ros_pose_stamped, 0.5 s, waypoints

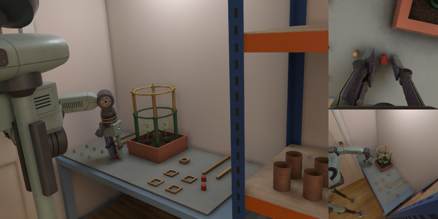R 653 99 37, 12 0 -99, -4 -100 0, 32. Base. Camera -314 -734 543, 83 50 -25, 50 -87 -7
pose: {position: {x: 0.6535, y: 0.0987, z: 0.0369}, orientation: {x: 0.998, y: -0.021, z: 0.058, w: 0.001}}
gripper: {position: 0.0316}
base: {forward: 0.0000, left: 0.0000, turn_left: 0.000}

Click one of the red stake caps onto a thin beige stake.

pose: {position: {x: 0.6535, y: 0.0987, z: 0.0329}, orientation: {x: 0.998, y: -0.021, z: 0.059, w: 0.001}}
gripper: {position: 0.0000}
base: {forward: -0.0004, left: 0.0000, turn_left: 0.000}
